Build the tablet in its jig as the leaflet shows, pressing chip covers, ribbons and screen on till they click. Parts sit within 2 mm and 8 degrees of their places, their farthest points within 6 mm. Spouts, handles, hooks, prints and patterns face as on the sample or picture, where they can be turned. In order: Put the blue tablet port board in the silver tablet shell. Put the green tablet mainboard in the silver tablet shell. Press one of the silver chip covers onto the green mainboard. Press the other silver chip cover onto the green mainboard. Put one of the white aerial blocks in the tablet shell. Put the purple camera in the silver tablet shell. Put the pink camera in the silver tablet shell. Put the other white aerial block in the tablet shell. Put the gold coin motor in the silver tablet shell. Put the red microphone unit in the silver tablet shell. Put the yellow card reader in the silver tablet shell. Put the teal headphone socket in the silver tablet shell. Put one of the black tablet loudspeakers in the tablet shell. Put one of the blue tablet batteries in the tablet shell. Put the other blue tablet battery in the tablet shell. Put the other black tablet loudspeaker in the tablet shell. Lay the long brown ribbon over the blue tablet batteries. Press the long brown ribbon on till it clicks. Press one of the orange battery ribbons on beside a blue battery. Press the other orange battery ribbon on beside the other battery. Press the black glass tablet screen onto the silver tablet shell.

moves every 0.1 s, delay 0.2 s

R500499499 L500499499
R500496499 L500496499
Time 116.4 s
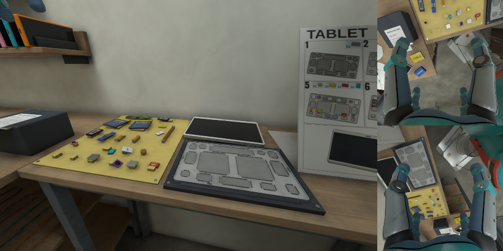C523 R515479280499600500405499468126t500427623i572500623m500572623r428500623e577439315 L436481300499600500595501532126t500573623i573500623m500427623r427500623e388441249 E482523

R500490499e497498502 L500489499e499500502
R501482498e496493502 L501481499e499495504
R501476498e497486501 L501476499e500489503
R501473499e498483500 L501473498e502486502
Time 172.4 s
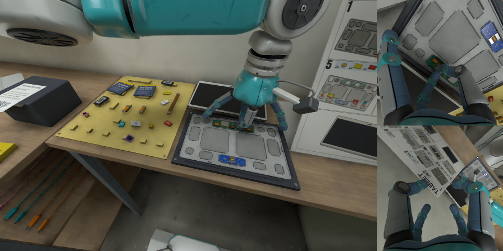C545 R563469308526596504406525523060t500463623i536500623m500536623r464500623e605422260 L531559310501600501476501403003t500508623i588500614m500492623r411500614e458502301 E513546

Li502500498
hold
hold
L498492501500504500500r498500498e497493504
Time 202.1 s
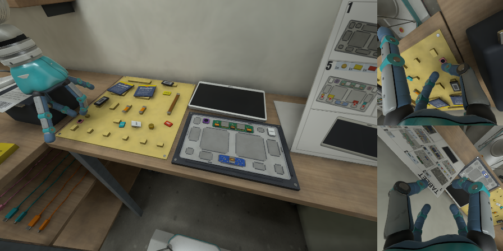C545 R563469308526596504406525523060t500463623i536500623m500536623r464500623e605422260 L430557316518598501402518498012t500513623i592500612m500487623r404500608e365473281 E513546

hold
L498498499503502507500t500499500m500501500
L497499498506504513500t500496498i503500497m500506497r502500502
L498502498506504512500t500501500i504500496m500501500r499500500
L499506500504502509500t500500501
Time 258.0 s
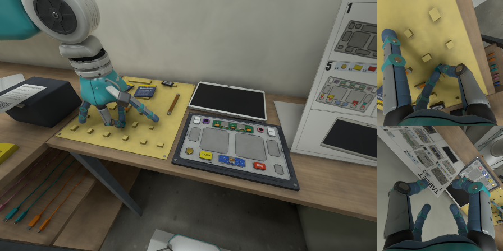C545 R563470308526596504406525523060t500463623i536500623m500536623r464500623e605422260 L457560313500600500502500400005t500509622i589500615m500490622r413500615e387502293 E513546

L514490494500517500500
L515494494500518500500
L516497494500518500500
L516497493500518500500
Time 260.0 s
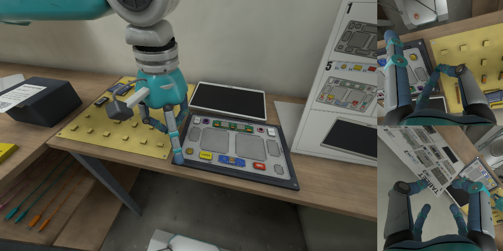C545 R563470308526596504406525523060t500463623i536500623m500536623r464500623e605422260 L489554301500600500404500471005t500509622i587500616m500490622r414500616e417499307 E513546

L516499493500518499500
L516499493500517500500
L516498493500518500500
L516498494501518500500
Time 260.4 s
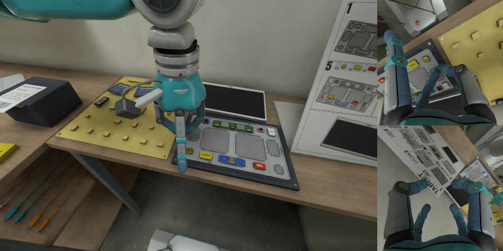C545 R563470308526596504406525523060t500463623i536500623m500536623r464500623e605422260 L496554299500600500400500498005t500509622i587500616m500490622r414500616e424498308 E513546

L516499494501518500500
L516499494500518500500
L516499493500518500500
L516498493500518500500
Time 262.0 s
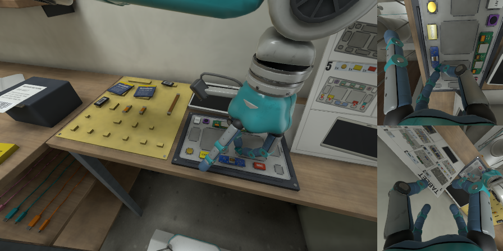C545 R563470308526596504406525523060t500463623i536500623m500536623r464500623e605422260 L525554289500600500454500589005t500509622i587500616m500490622r414500616e455492306 E513546

L516500494500518500500
L516500493500517500500
L516500493500518500500
L516500494500518500500
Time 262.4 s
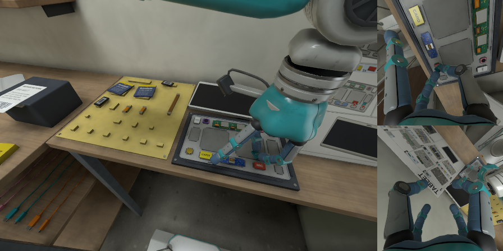C545 R563470308526596504406525523060t500463623i536500623m500536623r464500623e605422260 L532554286500600501480499598005t500509622i587500616m500490622r414500616e463490304 E513546

L515501494500518499500
L514503494500517499500
L511507495500514500500
L507510497500510500500
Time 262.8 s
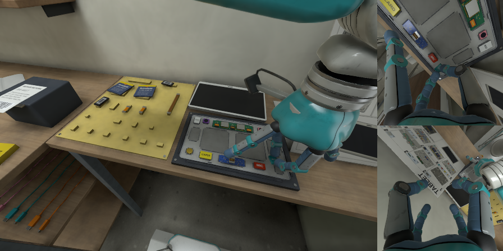C545 R563470308526596504406525523060t500463623i536500623m500536623r464500623e605422260 L539555284500600500508499600005t500509622i587500616m500490622r414500616e470489300 E513546

L503506498500505500500
hold
hold
hold
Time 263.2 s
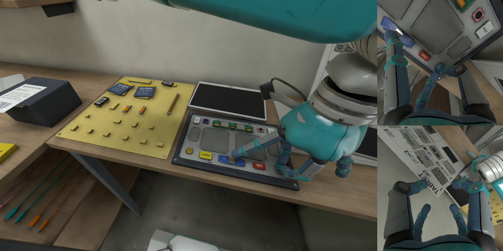C545 R563470308526596504406525523060t500463623i536500623m500536623r464500623e605422260 L543558283500600500523500597005t500509622i587500616m500490622r414500616e473490297 E513546

L500501500501500500500
L500502500
L500502499
L500501499
hold
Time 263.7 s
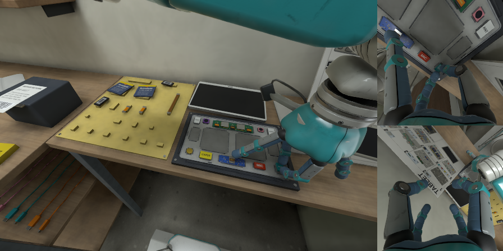C545 R563470308526596504406525523060t500463623i536500623m500536623r464500623e605422260 L543559283500600501524499597005t500509622i587500616m500490622r414500616e474491297 E513546

hold
hold
L499499500
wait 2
L500500499
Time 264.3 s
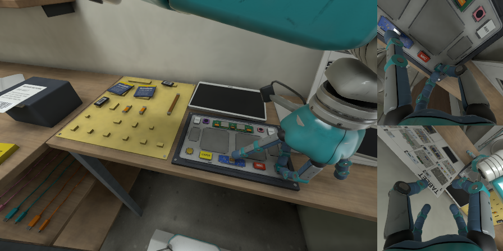C545 R563470308526596504406525523060t500463623i536500623m500536623r464500623e605422260 L543560283500600501524499597005t500509622i587500616m500490622r414500616e474491297 E513546

hold
hold
Li504500497
Lt500500499i506500495m500502500r497500499
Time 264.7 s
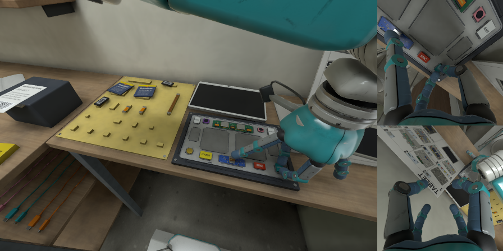C545 R563470308526596504406525523060t500463623i536500623m500536623r464500623e605422260 L543560283500600501523499597005t500508622i587500616m500490622r414500616e474491297 E513546

Lt500503500i505500496m500499500r494500496
Lt500505501m500497501r492500494
Li509500492m500496501
Lt500505502m500497501r493500494
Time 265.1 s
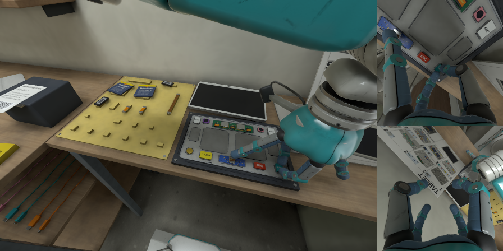C545 R563470308526596504406525523060t500463623i536500623m500536623r464500623e605422260 L543560283500600501523499597005t500509621i589500615m500490622r409500613e474491297 E513546

hold
Lt500503501r497500497
Lt500502501i503500497r499500499
Li503500497
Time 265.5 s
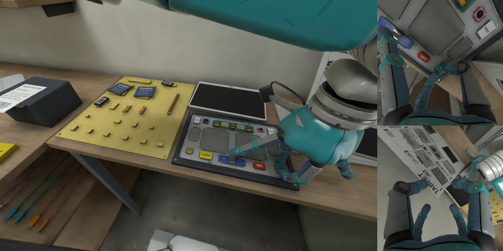C545 R563470308526596504406525523060t500463623i536500623m500536623r464500623e605422260 L543560283500600501523499597013t500514623i593500611m500487623r404500609e474491297 E513546

hold
L500497499t500500501
L500495499t500499500
L500494500
L499493500t500498499
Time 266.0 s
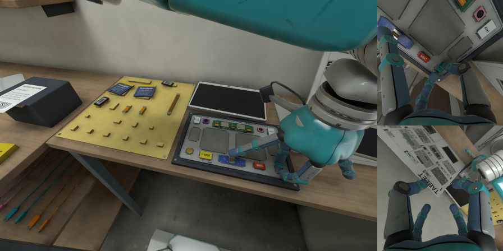C545 R563470308526596504406525523060t500463623i536500623m500536623r464500623e605422260 L543560282500600501523499597015t500515624i593500611m500487623r404500609e474491297 E513546

hold
L500497499
hold
hold
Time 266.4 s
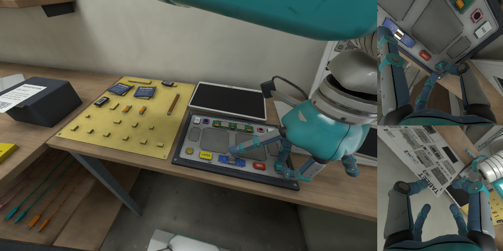C545 R563470308526596504406525523060t500463623i536500623m500536623r464500623e605422260 L542558283500600501523499597013t500514624i593500611m500487623r404500609e473490298 E513546

L500499502494500501500
L500498505488500503500
L500498506487500503500
L501499505488500502500
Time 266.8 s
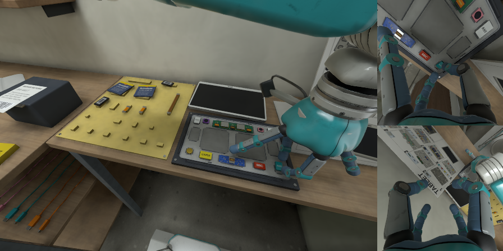C545 R563470308526596505406525523060t500463623i536500623m500536623r464500623e605422260 L543557283499600495523505597013t500513623i593500611m500487623r404500609e473490298 E513546

L500502503492500501500
L500504501497500501500
L500503499
L500502498
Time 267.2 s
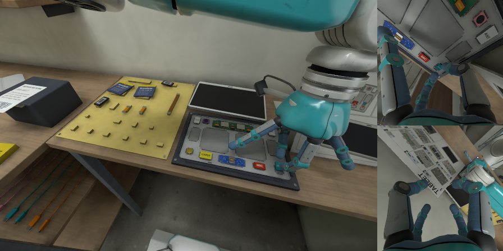C545 R563470308526596504406525523060t500463623i536500623m500536623r464500623e605422260 L543558285496598480523520595013t500513623i593500611m500487623r404500609e474493296 E513546

L499500497
L499499497
L499499497
L499499496
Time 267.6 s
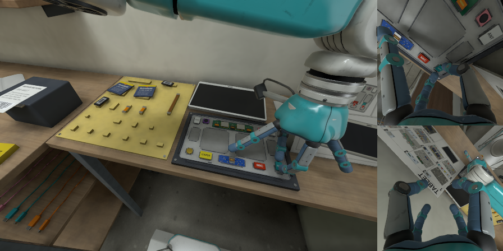C545 R563470308526596504406525523060t500463623i536500623m500536623r464500623e605422260 L543559284495598480523520595013t500513623i593500611m500487623r404500609e474493296 E513546

L499499496
L499499497
L500498498
L500496500
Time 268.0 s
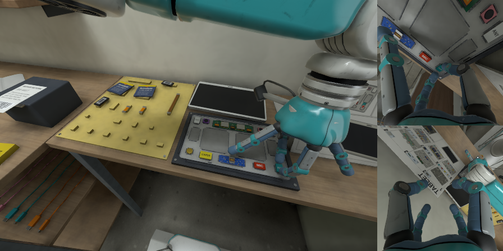C545 R563470308526596504406525523060t500463623i536500623m500536623r464500623e605422260 L542559283495598480523520595013t500513623i593500611m500487623r404500609e474494296 E513546

L500494501
L500493502
L500495501
L500497500
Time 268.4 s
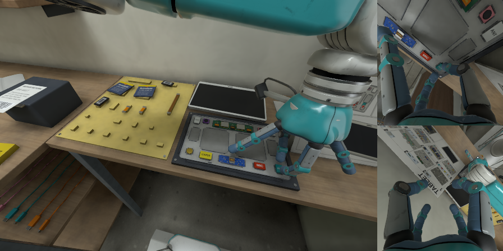C545 R563470308526596504406525523060t500463623i536500623m500536623r464500623e605422260 L542558283495598480523520595013t500513623i593500611m500487623r404500609e474493296 E513546

hold
hold
L492495503501497500500t500503500m500497500e492495508
L482491508502493501500
L471492514502488502500m500497500
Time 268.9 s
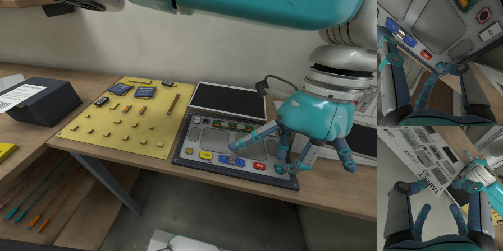C545 R563470308526596504406525523060t500463623i536500623m500536623r464500623e605422260 L542557284495598480523520595013t500513623i593500611m500487623r404500609e474493296 E513546

L461495518503485502500
L456497520503484502500
L454498521503483503500
L454498522503483503500
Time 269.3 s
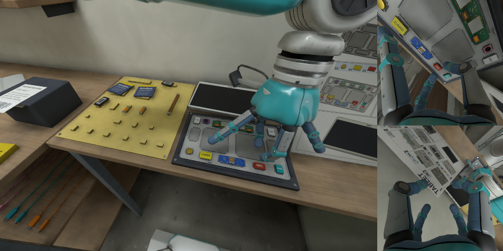C545 R563470308526596504406525523060t500463623i536500623m500536623r464500623e605422260 L530555290497599483507517598019t500516623i593500611m500484623r404500609e461491304 E513546

L454499521503483502500
L454499521503483502500e454494509
L454499521502483502500
L455498521502483502500
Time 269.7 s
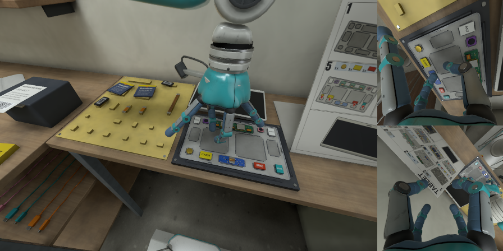C545 R563470308526596504406525523060t500463623i536500623m500536623r464500623e605422260 L510554299497599487480512597019t500516623i593500611m500484623r404500609e440490311 E513546

L454499522503483502500
L455499521503483502500
L454498522503483501500
L455499521503483501500
